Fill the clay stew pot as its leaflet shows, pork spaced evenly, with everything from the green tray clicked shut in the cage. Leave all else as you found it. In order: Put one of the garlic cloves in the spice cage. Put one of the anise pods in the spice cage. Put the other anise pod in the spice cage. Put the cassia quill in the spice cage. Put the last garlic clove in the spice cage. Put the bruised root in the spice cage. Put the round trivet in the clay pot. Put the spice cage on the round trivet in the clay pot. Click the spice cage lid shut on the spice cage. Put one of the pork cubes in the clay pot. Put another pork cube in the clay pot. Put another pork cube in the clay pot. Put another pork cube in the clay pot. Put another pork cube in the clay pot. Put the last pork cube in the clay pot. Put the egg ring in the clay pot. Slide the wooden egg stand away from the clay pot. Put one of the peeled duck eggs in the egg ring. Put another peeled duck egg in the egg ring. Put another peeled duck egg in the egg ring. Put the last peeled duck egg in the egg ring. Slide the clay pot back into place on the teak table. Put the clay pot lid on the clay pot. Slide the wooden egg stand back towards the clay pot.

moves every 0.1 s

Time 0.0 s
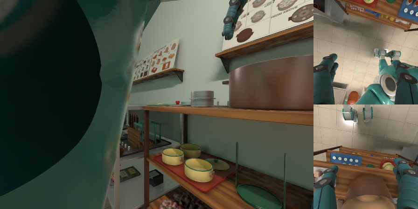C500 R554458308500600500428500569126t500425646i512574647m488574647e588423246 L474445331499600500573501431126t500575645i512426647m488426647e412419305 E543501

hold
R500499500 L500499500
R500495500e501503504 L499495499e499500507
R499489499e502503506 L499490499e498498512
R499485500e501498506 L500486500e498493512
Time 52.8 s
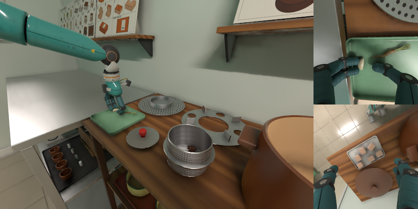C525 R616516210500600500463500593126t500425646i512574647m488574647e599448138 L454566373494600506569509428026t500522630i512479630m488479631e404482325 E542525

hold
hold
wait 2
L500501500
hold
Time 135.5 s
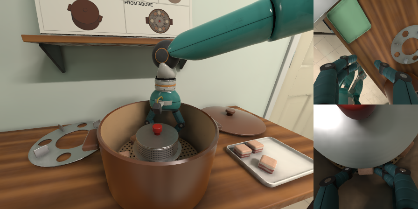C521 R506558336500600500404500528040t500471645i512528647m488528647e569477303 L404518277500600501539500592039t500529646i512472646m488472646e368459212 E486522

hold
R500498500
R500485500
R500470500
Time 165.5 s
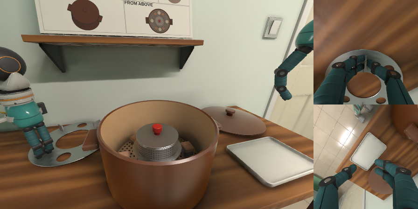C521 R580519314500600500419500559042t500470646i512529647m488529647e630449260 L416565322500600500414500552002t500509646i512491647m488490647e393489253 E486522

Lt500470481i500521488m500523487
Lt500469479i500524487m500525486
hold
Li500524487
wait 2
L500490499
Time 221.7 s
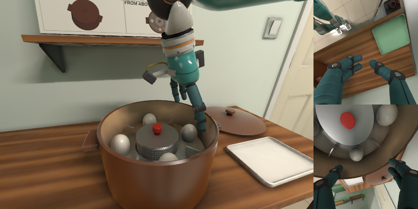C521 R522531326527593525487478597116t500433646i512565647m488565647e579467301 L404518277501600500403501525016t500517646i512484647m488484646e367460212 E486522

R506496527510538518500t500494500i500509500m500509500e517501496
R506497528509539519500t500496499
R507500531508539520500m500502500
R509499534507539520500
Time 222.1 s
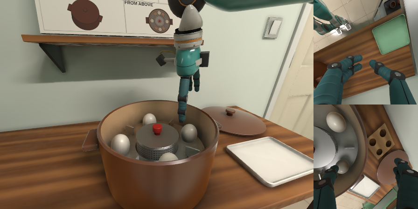C521 R524530339514596526548471582126t500426646i512575647m488574647e586469300 L404518277501600500403501525016t500517646i512484647m488484646e367460212 E486522

R509501536505539520500t500499500
R509503538503538519500
R508511537502534517500e503510498
R506520534501529515500
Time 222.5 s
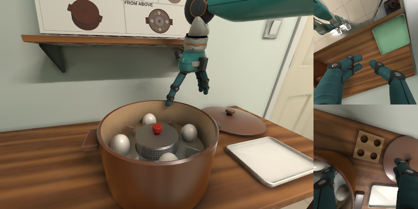C521 R527532353501597524590488543126t500417642i512574647m488574647e589474299 L404517277501600500403501525016t500517646i512484647m488484646e367460212 E486522

R507527537503524512500t500509504
R505539534502518507500t500514506
R504542527501512503500t500517508
R503535518501507500500t500517508
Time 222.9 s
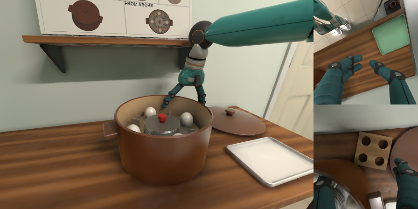C521 R528545365493596526598502521126t500418642i512574647m488574647e586483299 L404518277501600500403501525016t500517646i512484647m488484646e368461212 E486522

R503522511t500516507
Rt500515506
Rt500513505
hold
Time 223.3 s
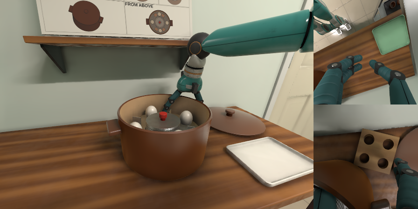C521 R528549367492596527598502520126t500423645i512574647m488574647e585485299 L404518277501600500403501525016t500517646i512484647m488484646e368461212 E486522

Rt500513505
R504504503
R502499500t500513505
R501494499t500513504
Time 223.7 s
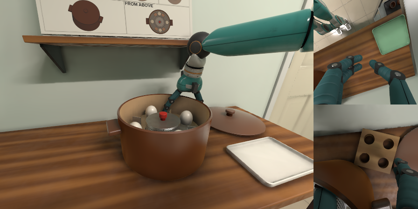C521 R527549366493596527598502519126t500425646i512574647m488574647e585485299 L404518277501600500403501525016t500517646i512484647m488484646e368461212 E486522

R502489499
R502485500
R501483501t500506502
R500487501501498499500t500504501
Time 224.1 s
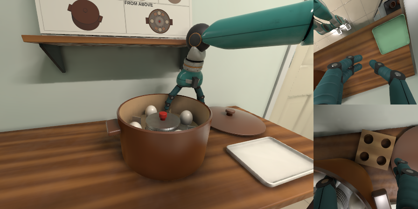C521 R527544365495596527598500518125t500432648i512574647m488574647e585483299 L404517277501600500403501525016t500517646i512484647m488484646e368460212 E486522

R500491501501495498500t500501500e501491501
R500494499501491497500t500499500
R499494498501488496500t500498499
R499494496501486495500t500495498
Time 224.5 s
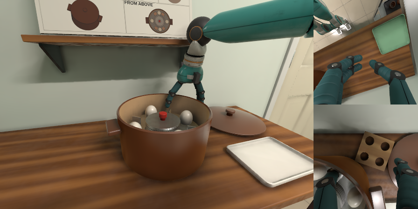C521 R527541364495596528595496530126t500432648i512574647m488574647e586480299 L404517277501600500403501525016t500517646i512484647m488484646e367460212 E486522

R499493496501484495500t500494498
R498492496501483495500t500495498
R498492496501482494500i500499500m500499500
R496493497501482494500t500508499i500490499m500490499
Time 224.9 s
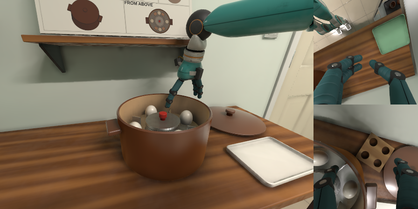C521 R527537363496596529584488552126t500426646i512574647m488574647e586477299 L404517277501600500403501525016t500517646i512484647m488484646e367460212 E486522

R494495498501483495500t500512500i500488500m500488500
R493496498501483495500t500511500i500490499m500490499
R493496497501483495500t500508499i500490499m500490499
R493495498502484495500t500506500i500490500m500489500
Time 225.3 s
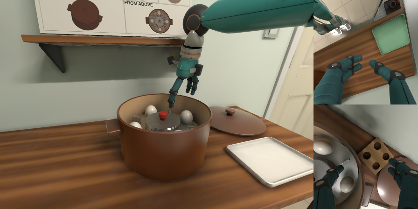C521 R524535362496596529567481572103t500439646i512559647m488559647e585476300 L404518277501600500403501525016t500517646i512484647m488484646e367460212 E486522

R493496498501486495500t500506500i500489500m500488500e496493502
R495497498501489496500t500506500i500488500m500488500
R496498499501492498500t500507500i500489500m500488500
R498499500500495499500t500508500i500488500m500488500
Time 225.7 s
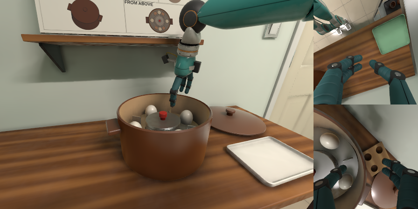C521 R522533361496595530552476582082t500447646i512546647m488545647e584474300 L404517277501600500403501525016t500517646i512484647m488484646e367460212 E486522

Rt500508500i500488500m500488500
Rt500508500i500488500m500488500
Rt500509500i500488500m500488500
Rt500509500i500488500m500489500
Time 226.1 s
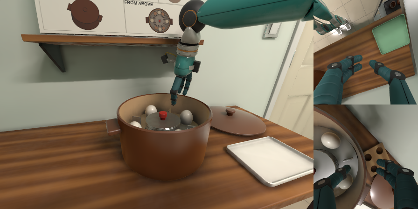C521 R521533361496595530551476583057t500457646i512532647m488531647e584474300 L404517277501600500403501525016t500517646i512484647m488484646e367460212 E486522

Rt500511500i500494500m500495500
Rt500512500i500495500m500496500
Rt500512500
Rt500502499i500496499m500496499
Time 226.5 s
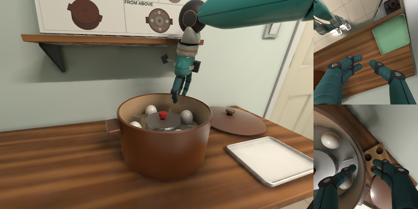C521 R521533361496595530551476583036t500471646i512524647m488524647e584474300 L404517277501600500403501525016t500517646i512484647m488484646e367460212 E486522

Rt500508498i500492498m500491498
Rt500504499i500498499m500498499
Rt500511498i500494499m500495499
Rt500500501i500504501m500504501
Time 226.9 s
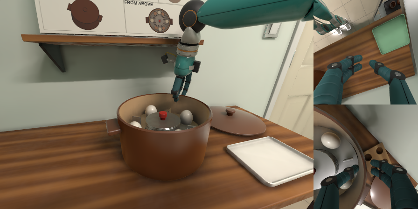C521 R521533361496595530551476583025t500477644i512519645m488519645e584474300 L404517277501600500403501525016t500517646i512484647m488484646e367460212 E486522

hold
hold
hold
hold
R500505499
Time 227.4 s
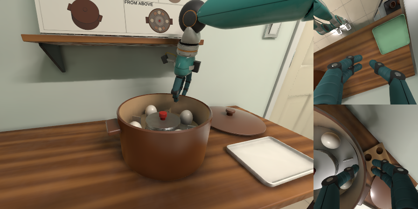C521 R521533361496595530551476583030t500476645i512522646m488522646e584474300 L404517277501600500403501525016t500517646i512484647m488484646e367460212 E486522

R500510499t500504500i500496500m500496500
R500508499t500505500
Rt500505500i500495500m500496500
Rt500505500i500495500m500496500
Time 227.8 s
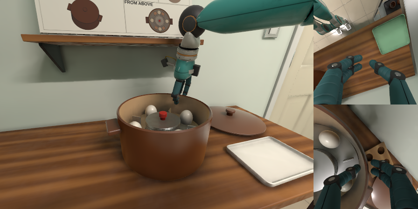C521 R521536361496595530551476583022t500480645i512519646m488519646e584475300 L404517277501600500403501525016t500517646i512484647m488484646e367460212 E486522

R500500500t500505500i500495500m500496500
Rt500505500i500495500m500496500
Rt500505500i500495500m500496500
Rt500505500i500495500m500496500
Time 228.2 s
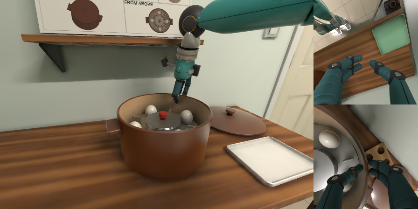C521 R521536361496595530551476583011t500486645i512513647m488514646e584475300 L404517277501600500403501525016t500517646i512484647m488484646e367460212 E486522

Rt500499500i500495500m500495500
Rt500499500i500495500m500495500
Ri500495500m500495500
Ri500495500m500495500
Ri500500499m500495500
Rt500512495i500492496m500493497
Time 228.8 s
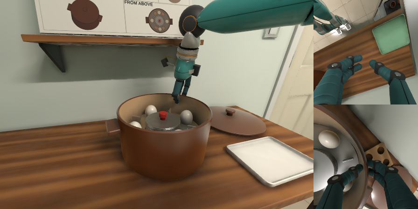C521 R521536361496595530551476583005t500485646i512507647m488508647e584475300 L404517277501600500403501525016t500517646i512484647m488484646e367460212 E486522

Rt500522489i500484492m500486492
Rt500529483i500478488m500480488
Rt500527484
Rt500526485i500478488m500479488
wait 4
R500498500
hold
hold
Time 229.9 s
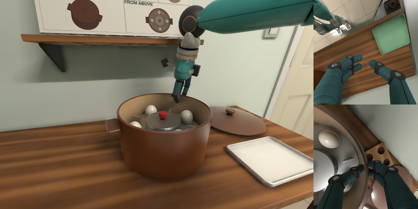C521 R521536361496595530551476583001t500489644i512506646m488507646e584475300 L404517277501600500403501525016t500517646i512484647m488484646e367460212 E486522

R500498495501501500500
R500498489501502500500
R500498484500503500500
R499498481499504500500
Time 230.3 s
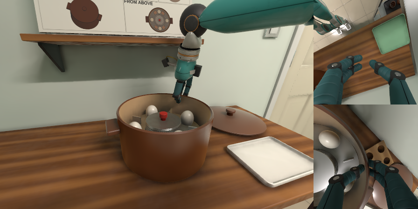C521 R522536358497595531554475581001t500490644i512508647m488508647e586475299 L404517277500600500403501525016t500517646i512484647m488484646e367460211 E486522

R497498480499503500500t500523487i500475487m500476487
R496498480499503500500
R495498481499503501500
R495498481499503501500
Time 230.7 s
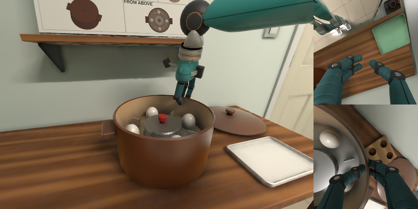C521 R523536353499595531558475577001t500491644i512509647m488509647e588475299 L404517277500600500403501525016t500517646i512484647m488484646e367460211 E486522

R496498480499503500500i500474485
R496498479499503500500
R495498480499502500500
R495498481499502501500
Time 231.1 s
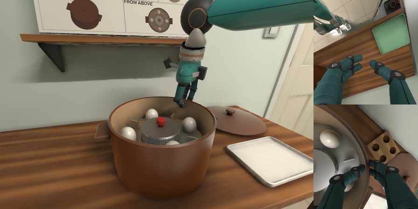C521 R523536348501595531562475575001t500491644i512509647m488509647e589475298 L404517277500600500403501525016t500517646i512484647m488484646e367460211 E486522

R495498481499503501500t500521488i500473485m500475486e502496499
R495498480499503500500
R495498480499502500500
R495498482499502500500
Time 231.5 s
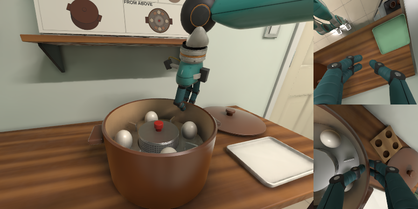C521 R522537341502595531566475571001t500491644i512509647m488509647e591474297 L404517277500600500403501525016t500517646i512484647m488484646e367460211 E486522

R495498487
hold
hold
R499499499500500500500
hold
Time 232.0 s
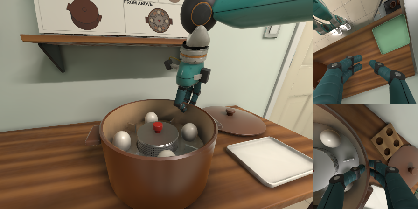C521 R523537340503595531567475570000t500491644i512508647m488508647e591475298 L404517277500600500403501525016t500517646i512484647m488484646e367460211 E486522

hold
hold
R500500500500500500500
hold
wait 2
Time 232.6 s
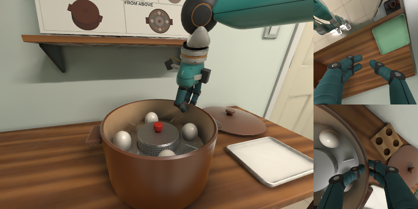C521 R523537340503595531568475569000t500490644i512507647m488508646e591475298 L404518277501600500403501525016t500517646i512484647m488484646e367460212 E486522

Rt500521489i500476486m500477487
Rt500510495i500488494m500488494
Rt500499500i500500501m500501500
Rt500499500i500502500m500502500
Rt500498500i500503500m500503500
Rt500497500i500503499m500503500
Rt500490500i500511499m500510499
Rt500489501i500512500m500511500
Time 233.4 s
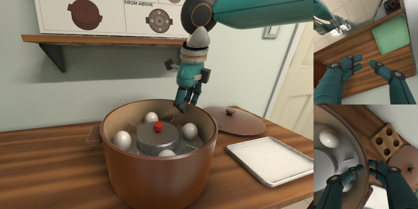C521 R523537340503595531567475569012t500484644i512513647m488513647e591475298 L404518277501600500403501525016t500517646i512484647m488484646e367460212 E486522

Rt500493501i500509500
hold
hold
R499491498499499501500
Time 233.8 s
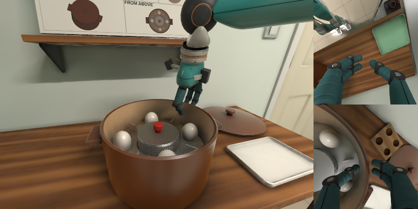C521 R523537340504595531567475569028t500477645i512522647m488522647e591475298 L404518277501600500403501525016t500517646i512484647m488484646e367460212 E486522

R497476496t500499500m500501500
R498470496t500491500i500509500m500509500
R502475499500501500500t500486500i500513500m500514500
R518479505499506502500t500489500i500512500
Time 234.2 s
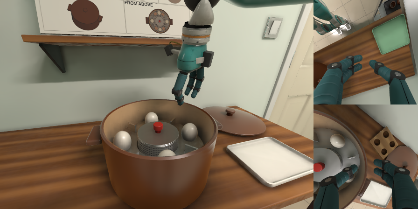C521 R523526339502595531567476570043t500469646i512529647m488529647e592470298 L404517277501600500403501525016t500517646i512484647m488484646e368460212 E486522

R537480512498512504500t500494500
R552485517497517505500e533488483
R558492521497521506500m500501500e533491481
R558505526497524507500e527499483
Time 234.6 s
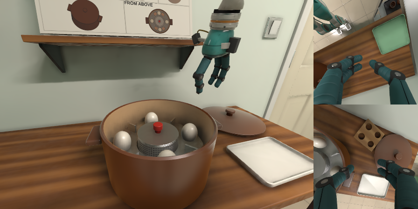C521 R539520344502596527581482556055t500464646i512535647m488535647e604466291 L404517277501600500403501525016t500517646i512484647m488484646e367460212 E486522

R553520529496526507500e518507489
R549529532497526506500
R547533534497526505500
R545530536497524505500
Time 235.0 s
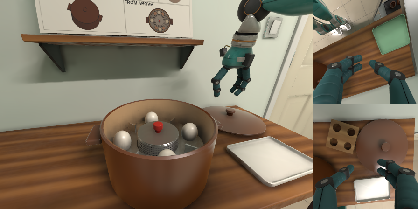C521 R565530358502598520598495517055t500464646i512535647m488536647e609470288 L404517277501600500403501525016t500517646i512484647m488484646e367460212 E486522

R544528536498521504500
R536523531499516503500
R526516524500510501500
R515509514500504500500
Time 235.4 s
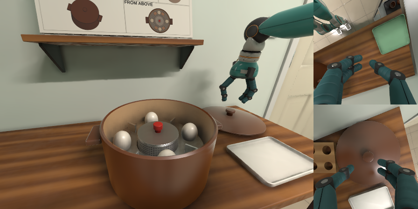C521 R581540371501599517600500493055t500464646i512535647m488536647e604477291 L404517277500600500403501525016t500517646i512484647m488484646e367460212 E486522

hold
R500500501
hold
hold
hold
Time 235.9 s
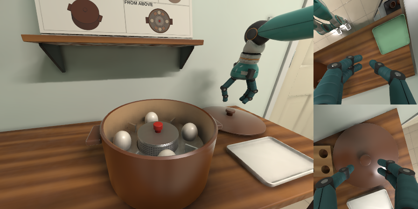C521 R582541373501599517600500492055t500464646i512535647m488536647e603477292 L404517277501600500403501525016t500517646i512484647m488484646e367460212 E486522

hold
R500500500
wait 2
R499512501500501500500
R499524501
R499529502
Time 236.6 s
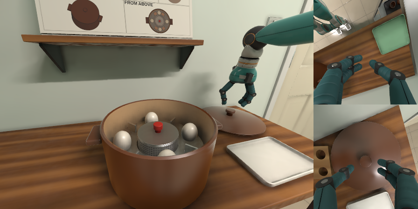C521 R582546373502599517600500491055t500464646i512535647m488536647e602480292 L404517277501600500403501525016t500517646i512484647m488484646e367460212 E486522

R500527503
R500522503
R500516502
R500508501
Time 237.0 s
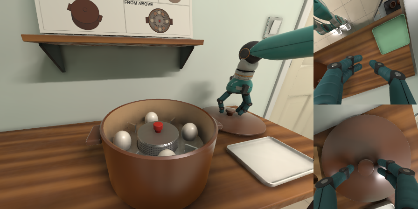C521 R582556374501599517600500491055t500464646i512535647m488536647e599485293 L404517277501600500403501525016t500517646i512484647m488484646e367460212 E486522

hold
hold
Rt500504500i500496500m500496500
Rt500505500i500495500m500495500
Rt500505500i500495500m500495500
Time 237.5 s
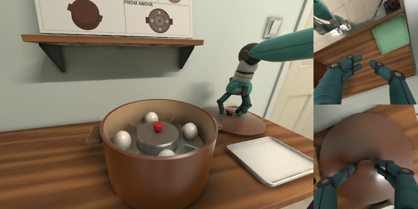C521 R582556374502598517600500491050t500466646i512533647m488533647e598485293 L404517277501600500403501525016t500517646i512484647m488484646e367460212 E486522

Rt500505500i500495500m500495500
Rt500505500i500494500m500495500
Rt500505500i500494500m500495500
Rt500505500i500494500m500494500
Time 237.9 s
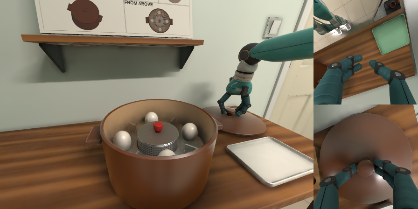C521 R582556374502599517600500491040t500472646i512527647m488530647e598485293 L404517277501600500403501525016t500517646i512484647m488484646e367460212 E486522

Rt500505500i500494500m500494500
Rt500501500i500494500m500494500
Ri500498500m500494500
Rm500494500
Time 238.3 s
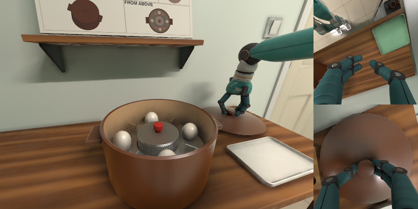C521 R582556374502599517600500491032t500474646i512522647m488523647e598485293 L404517277501600500403501525016t500517646i512484647m488484646e367460212 E486522

Ri500500499m500494499
Rm500494499
Rm500495500
Rt500507498i500495499m500497499
Rt500520493i500485495m500487495
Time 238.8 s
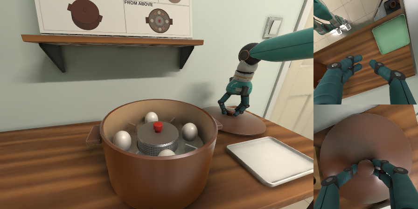C521 R582556374502599517600500491028t500475646i512522647m488518646e598485293 L404517277501600500403501525016t500517646i512484647m488484646e367460212 E486522

Rt500531485i500476490m500478490
Rt500533483i500473488m500476489
Ri500473489
Ri500474489
Rm500478491
hold
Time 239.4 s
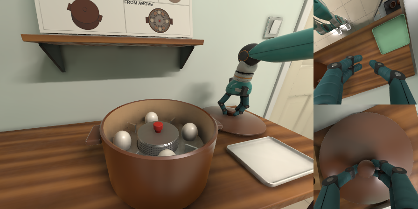C521 R582557374502599517600500492022t500478644i512519646m488516644e598486293 L404517277501600500403501525016t500517646i512484647m488484646e367460212 E486522

hold
hold
hold
R500497500e502495500
R500496500e502495500
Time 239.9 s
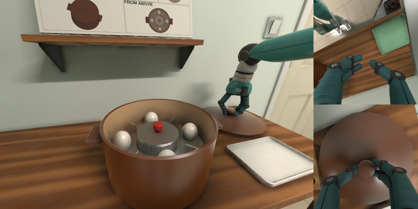C521 R582557374502599517600500491022t500478644i512520646m488516644e598485293 L404517277500600500403501525016t500517646i512484647m488484646e367460212 E486522

Re502497499
Rt500526488i500478491m500482494
Rt500521491i500482493m500486496
R500496500
R500486499
